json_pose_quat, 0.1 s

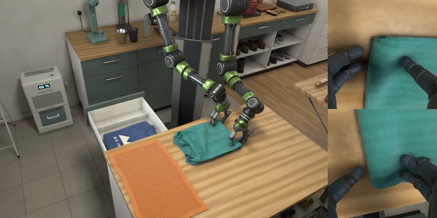R 346 249 822, 16 -6 -98, 63 -76 15, 51, tips 0 -34 145, 12 34 146, -12 34 147. L 492 368 822, 17 1 -98, 63 -77 11, 52, tips 0 35 145, 12 -34 147, -12 -34 146. Base. Camera 1636 190 1901, -77 -17 -62, -23 97 2
{"right": {"position": [0.346, 0.249, 0.822], "rotation": [0.057, 0.936, 0.341, 0.066], "gripper": 0.051, "thumb": [0.000, -0.034, 0.145], "index": [0.012, 0.034, 0.146], "middle": [-0.012, 0.034, 0.147]}, "left": {"position": [0.492, 0.368, 0.822], "rotation": [0.026, 0.937, 0.339, 0.084], "gripper": 0.052, "thumb": [0.000, 0.035, 0.145], "index": [0.012, -0.034, 0.147], "middle": [-0.012, -0.034, 0.146]}, "base": [0.000, 0.000, 0.000]}

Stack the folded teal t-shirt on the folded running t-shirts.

{"right": {"position": [0.346, 0.248, 0.819], "rotation": [0.058, 0.936, 0.341, 0.066], "gripper": 0.053, "thumb": [0.000, -0.036, 0.146]}, "left": {"position": [0.493, 0.368, 0.820], "rotation": [0.026, 0.937, 0.339, 0.083], "thumb": [0.000, 0.035, 0.146], "middle": [-0.012, -0.034, 0.147]}}
